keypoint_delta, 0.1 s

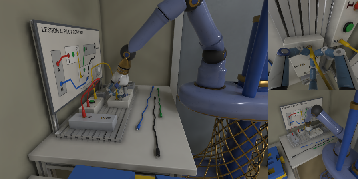R -102 296 770, -29 93 22, -75 -36 56, 15, tips 0 -18 133, 11 6 133, -14 7 133. Base. Camera 378, 0 32 95, 100 1 0

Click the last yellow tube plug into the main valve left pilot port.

R500500500489495508511506492t500506497i494496495m509495495 B500500500
